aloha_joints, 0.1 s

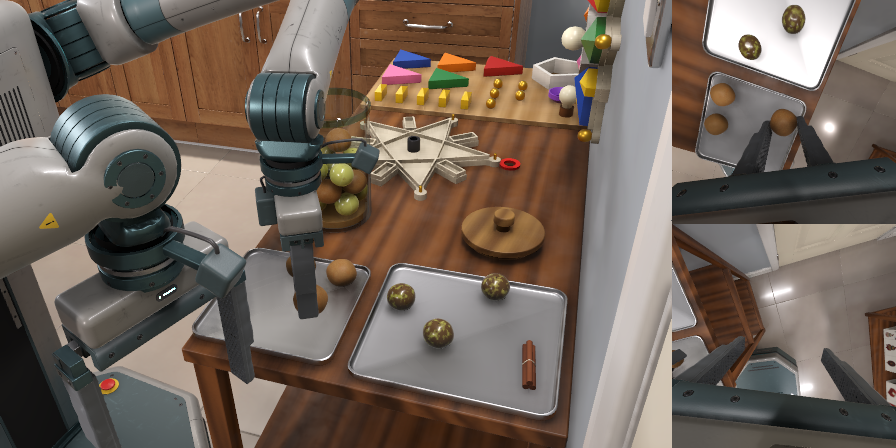R joints 101 41 -86 100 100 -99 77, 605 -222 166, 0 0 -100, -27 -96 0, 128. L joints 111 20 -111 102 106 -73 111, 578 48 82, 1 0 -100, 57 -82 0, 42. Torso joints 581. Base. Camera 925 -511 636, -39 73 -56, 90 44 -5
[1.930, 0.348, -1.936, 1.779, 1.852, -1.276, 1.933, 0.33, 1.771, 0.708, -1.506, 1.747, 1.752, -1.734, 1.336, 1.00, 0.581, 0.000, 0.000, 0.000]

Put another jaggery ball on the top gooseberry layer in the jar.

[2.011, 0.452, -1.900, 1.854, 1.902, -1.347, 1.817, 0.31, 1.772, 0.707, -1.506, 1.746, 1.753, -1.735, 1.336, 1.00, 0.580, 0.000, 0.000, 0.000]
